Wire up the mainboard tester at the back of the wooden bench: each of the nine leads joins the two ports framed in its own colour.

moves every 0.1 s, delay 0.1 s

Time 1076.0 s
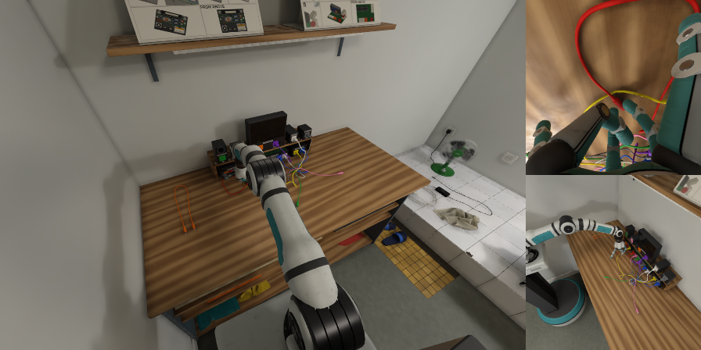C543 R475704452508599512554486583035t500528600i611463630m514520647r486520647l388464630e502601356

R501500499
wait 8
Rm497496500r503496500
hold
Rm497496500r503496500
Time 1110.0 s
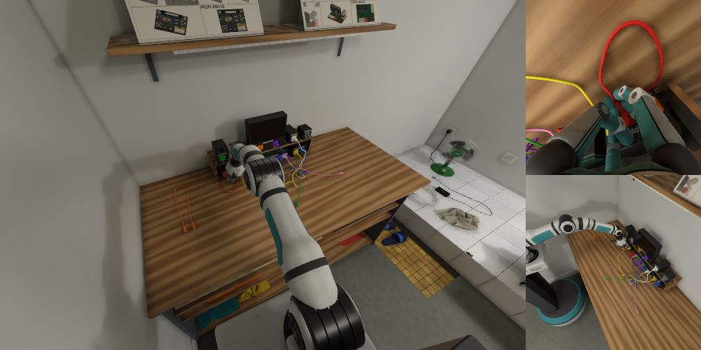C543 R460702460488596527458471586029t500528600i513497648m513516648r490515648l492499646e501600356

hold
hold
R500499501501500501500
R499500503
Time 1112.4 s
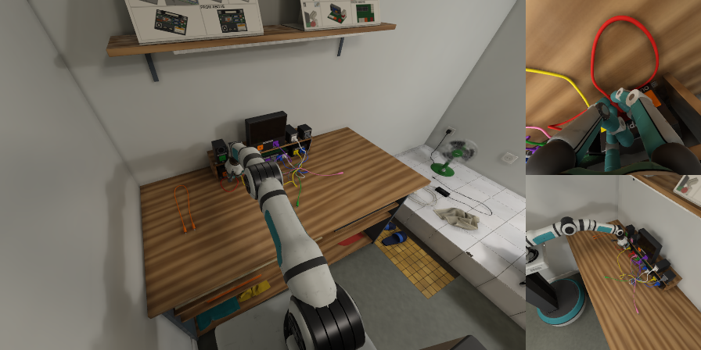C543 R459701464487595528458469585025t500528599i508497646m510512647r488513647l488496647e500605357

hold
hold
Rt500500501i505498500m503504500r497504500l501501499
Rt500499500l502501499
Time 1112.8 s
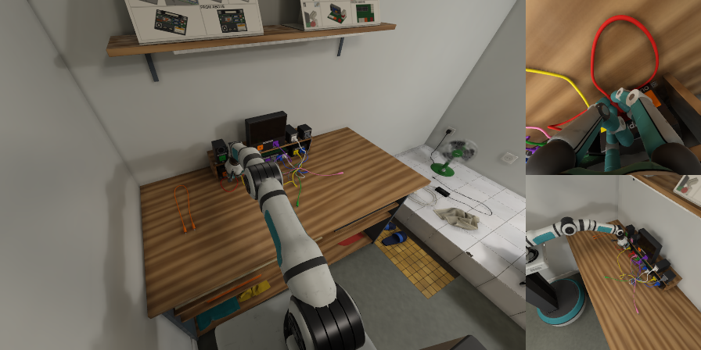C543 R459701464487595528458469585025t500528599i508497646m510512647r488513647l488496647e500605357

Rt500500499l503502499
Ri503499501m502505500r497504500
Ri501500500m503505500r498504500l500501500
Rt500500501i499500500r498505500l499499500
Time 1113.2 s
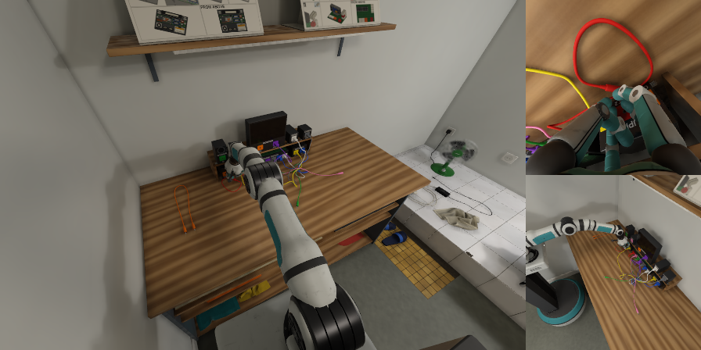C543 R458701464487595529458468585031t500528599i513495646m513516647r485516646l490497646e500605357

R501499500m504505501r497506501
Rm504506502r497507502
Rt500500501r497507503
Rr498506503
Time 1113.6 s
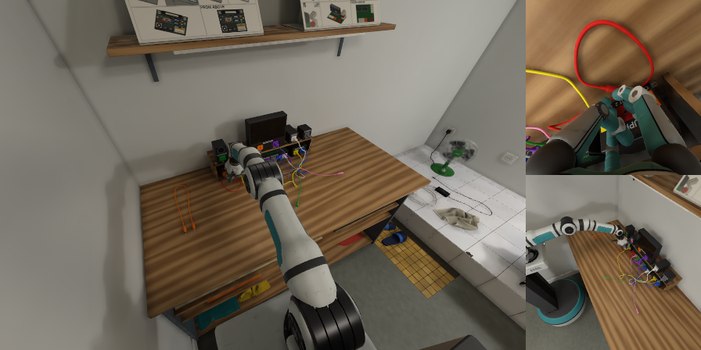C543 R458701464486595529458468585035t500528599i512495646m515519647r484518646l489496646e500604357

Rm501502501r499503502
Rt500500499m499501501r501501501
hold
R500500500501500500500
R501501500503500501500
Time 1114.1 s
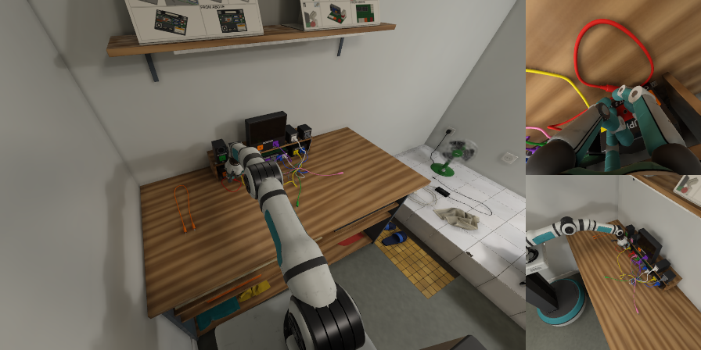C543 R458701464486595529458468585037t500528599i511495646m516520648r483519648l489496646e500604357

R501503499505500503500m498499498r502498498
R501503498507500504500t500500501m497498498
R501503497509500505500m497498498r501497498
R502502497510500505500i500501501m499500500r500500499
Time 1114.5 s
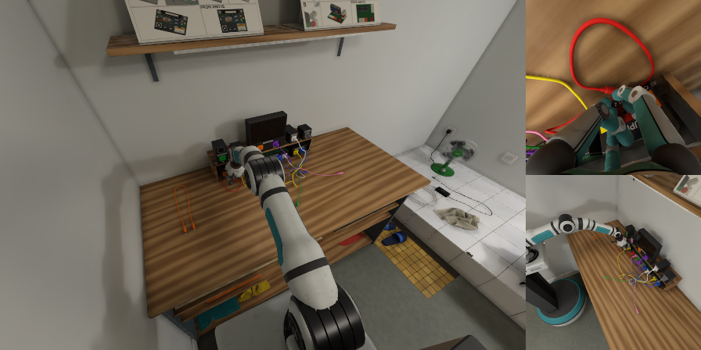C543 R458702464483592536459460582034t500528599i511495646m514519647r485518647l489496646e501599355

R502501497509500505500m501501500r500501500
R502500498506500503500i500501500m501501501
Rt500500499r500502501
hold
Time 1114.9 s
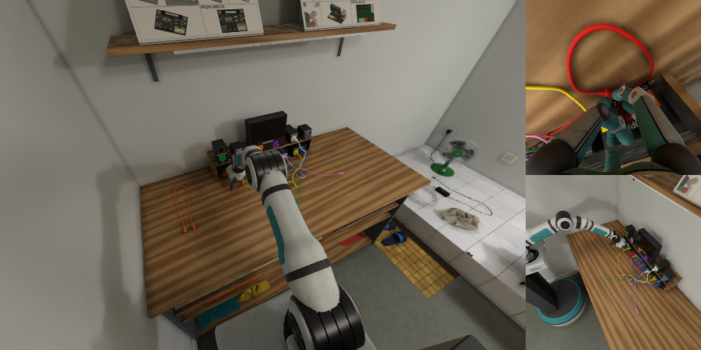C543 R458703464477585547462447576033t500528600i511496647m514519647r485518646l489496646e502593354

Rt500500499m500501500
hold
R501499499501500501500r501501500
R501499498503500502500t500500501
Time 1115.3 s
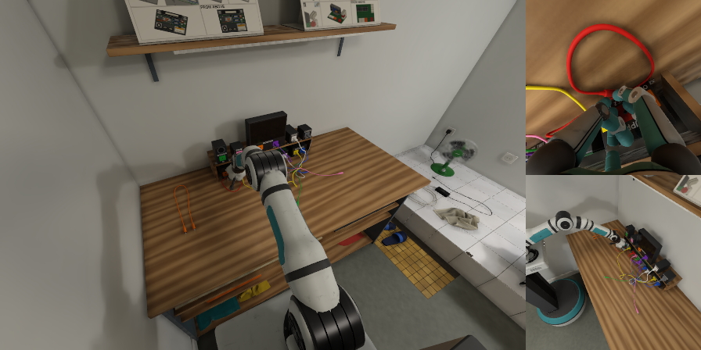C543 R459703464477585548462447576035t500528599i511496646m514520647r485519647l489496646e502593354

R502499498503500502500
hold
hold
R501500500
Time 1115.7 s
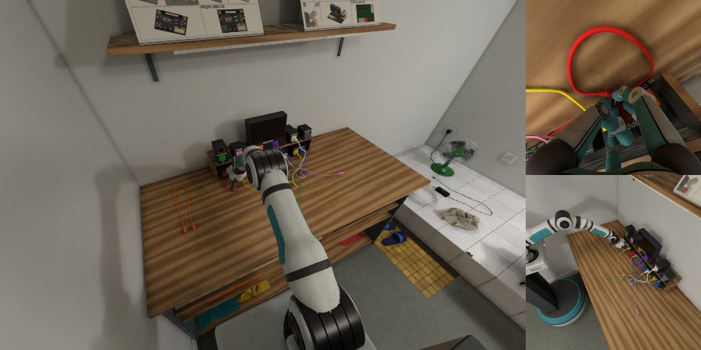C543 R459703464475583550464444574035t500528600i511496646m514520647r486520647l489496646e502592354

Rt500500499
Rm497495499r503496500
Rm497495500
Rr503496500
